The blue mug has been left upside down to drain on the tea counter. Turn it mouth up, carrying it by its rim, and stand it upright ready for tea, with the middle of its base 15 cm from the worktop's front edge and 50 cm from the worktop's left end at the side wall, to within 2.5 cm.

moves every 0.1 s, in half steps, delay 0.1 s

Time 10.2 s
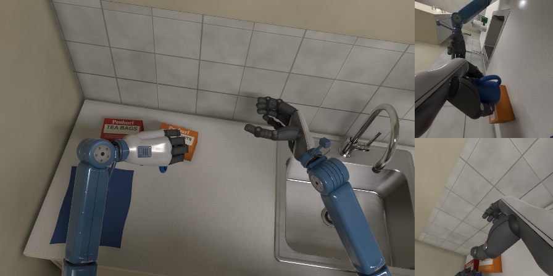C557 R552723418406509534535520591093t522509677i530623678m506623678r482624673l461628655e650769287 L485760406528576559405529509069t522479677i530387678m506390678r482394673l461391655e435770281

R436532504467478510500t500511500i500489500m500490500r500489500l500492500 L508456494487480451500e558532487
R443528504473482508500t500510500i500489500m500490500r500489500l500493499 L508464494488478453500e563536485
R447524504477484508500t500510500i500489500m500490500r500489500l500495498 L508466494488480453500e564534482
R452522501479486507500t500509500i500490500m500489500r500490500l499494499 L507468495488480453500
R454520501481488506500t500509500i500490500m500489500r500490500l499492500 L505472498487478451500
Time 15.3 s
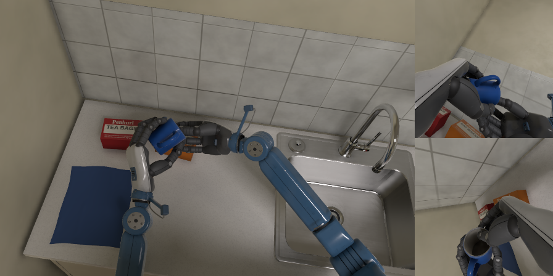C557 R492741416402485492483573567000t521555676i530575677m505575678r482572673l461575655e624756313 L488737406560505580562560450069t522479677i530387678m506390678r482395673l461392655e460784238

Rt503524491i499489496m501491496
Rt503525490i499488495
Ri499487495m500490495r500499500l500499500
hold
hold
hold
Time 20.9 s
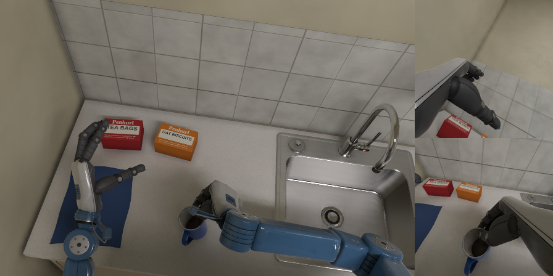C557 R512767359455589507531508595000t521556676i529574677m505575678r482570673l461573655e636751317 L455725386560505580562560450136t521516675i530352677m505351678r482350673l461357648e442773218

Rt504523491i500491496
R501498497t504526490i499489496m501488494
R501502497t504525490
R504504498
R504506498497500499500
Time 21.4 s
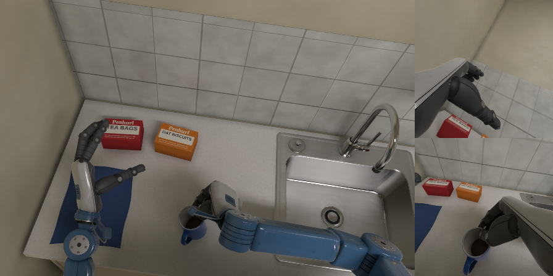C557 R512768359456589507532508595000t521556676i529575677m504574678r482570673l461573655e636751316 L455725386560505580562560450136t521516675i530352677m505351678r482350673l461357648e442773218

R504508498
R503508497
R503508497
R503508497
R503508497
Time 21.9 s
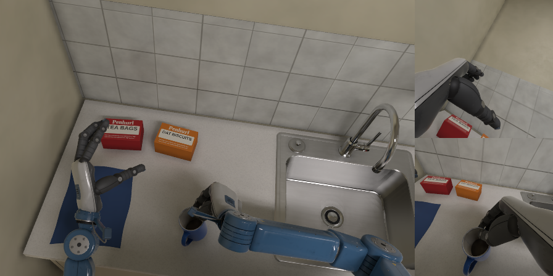C557 R513771359456590506532509594000t521556676i529575677m504574678r482570673l461573655e636752315 L455725386560505580562560450136t521516675i530352677m505351678r482350673l461357648e442773218

R503508497
R501508497
R501508497
R501510497
R501496497
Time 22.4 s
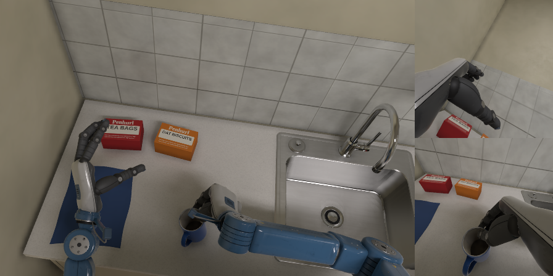C557 R513773359456590507532509594000t522557676i529575677m505574678r482570673l461573655e637753314 L455724386560505580562560450136t521516675i530352677m505351678r482350673l461357648e442773218

hold
hold
Rt503524490m502488493
hold
hold
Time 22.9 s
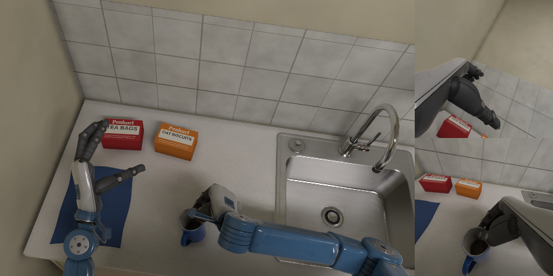C557 R513773359456590506532509594000t522557676i529575677m505574677r482570673l461573655e636753314 L455725386560505580562560450136t521516675i530352677m505351678r482350673l461357648e442773218

R501494497t501512496i500494498m501494497
Rt500501500i500500501m499500500
R501492497t500499500i500501500m499500500r500501500l500501500
R504490498m500501500
R505484498t501500499i500501499r500502500l500502500
R510474498t501501499i500502500m500500499r500502500l500502500
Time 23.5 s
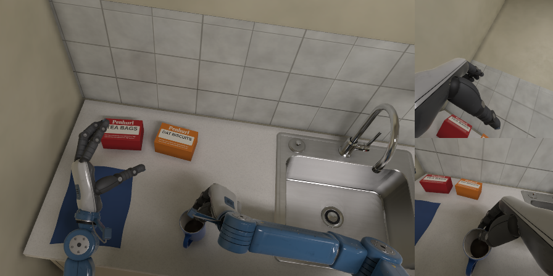C557 R513772359456590506532509594001t521553676i529576677m505577679r482571673l461574655e636753315 L455725386560505580562560450136t521516675i530352677m505351678r482350673l461357648e442773218

R515454495t501497499i500505500m500504498r500505500l500505500
R524438494t500491500i500509500m501507498r500509499l498511500e506478519
R534422492t500488501i500511500m501511499r500517501l500517500e511470526
R543410494t500488501i500512501m501515501r500511499l500514500e525448541
R551406493t500489501i500512501m500514502r500515500l500512500e547410562
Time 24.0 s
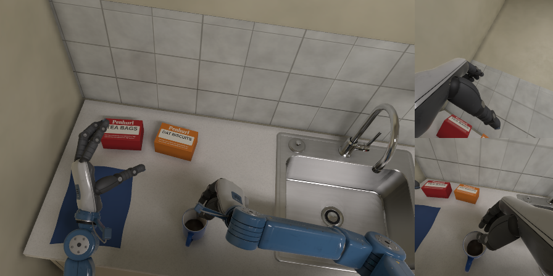C557 R518757358456589507532509594022t522543676i529587677m505587677r482586673l460590655e639746320 L455725386560505580562560450136t521516675i530352677m505351678r482350673l461357648e442773218

R556410493t500489500i501511500m500512501r500512500l501513500e555400559
R551428493t500489500i501511500m500510500r500513501l501513500e542430536
R541450493t500489500i500510500m500509500r500512500l501512500
R522474495t500494500m500506500
hold
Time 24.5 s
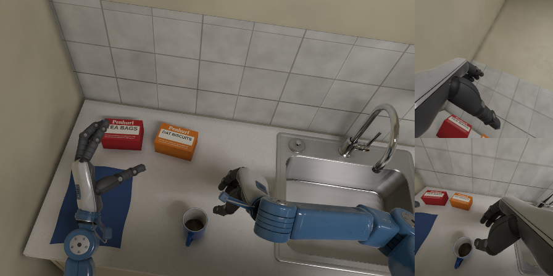C557 R530739357456589507532509594059t521526676i530606678m505607678r482607673l461610655e649731328 L455724386560505580562561450136t521516675i530352677m505351678r482350673l461357648e442773218

R501498497i500501500
hold
hold
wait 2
R504500498
hold
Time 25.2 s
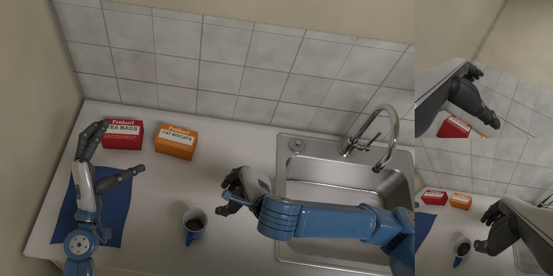C557 R530739357456590506532509594060t521525676i530607678m505607678r482608673l461611655e649731328 L455724386560505580562560450136t521516675i530352677m505351678r482350673l461357648e442773218

hold
hold
hold
hold
hold
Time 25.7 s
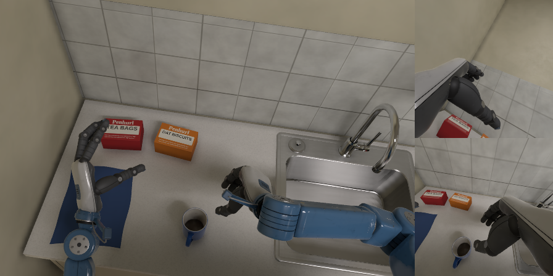C557 R530739357456590506532509594060t521525676i530607678m505607678r482608673l461611655e649731328 L455725386560505580562560450136t521516675i530352677m505351678r482350673l461357648e442773218

hold
hold
hold
hold
hold
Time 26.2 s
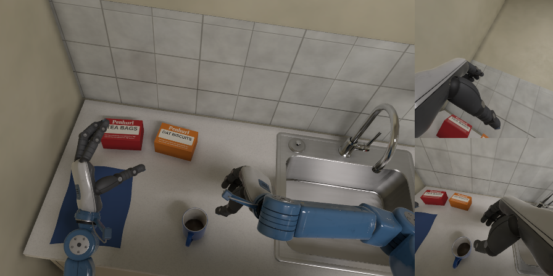C557 R530739357456590506532509594060t521525676i530607678m505607678r482608673l461611655e649731328 L455725386560505580562560450136t521516675i530352677m505351678r482350673l461357648e442773218

done
